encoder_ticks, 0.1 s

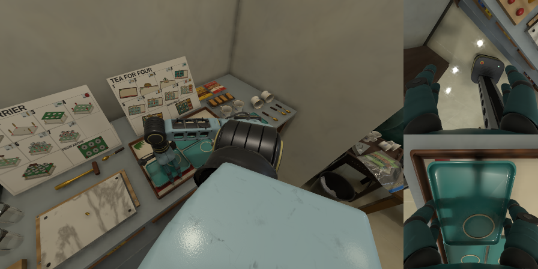R joints -7 55 -8 129 53 -101 65, 337 -302 842, -1 -1 -100, 87 -49 0, 112, tips 19 -63 130, 19 67 130, -19 67 130, -19 -63 131. L joints 58 88 -44 130 -82 100 -35, 347 331 1032, 0 0 -100, 22 -98 0, 112, tips 19 66 131, 19 -66 131, -19 -66 131, -19 66 131. Torso joints 702. Base. Head -67 49. Camera 84 -71 1400, 26 -60 -75, -92 -40 0
1968,2674,1953,3514,2647,904,2786,112,19,-63,130,19,67,130,-19,67,130,-19,-63,131,2703,3054,1542,3527,1114,3191,1647,112,19,66,131,19,-66,131,-19,-66,131,-19,66,131,702,0,0,2048,1291,2603

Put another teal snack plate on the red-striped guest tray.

1972,2672,1949,3512,2647,910,2787,99,19,-43,134,19,38,136,-19,31,136,-19,-34,135,2702,3055,1542,3528,1114,3189,1646,112,19,66,131,19,-66,131,-19,-66,131,-19,66,131,703,0,0,2048,1291,2603
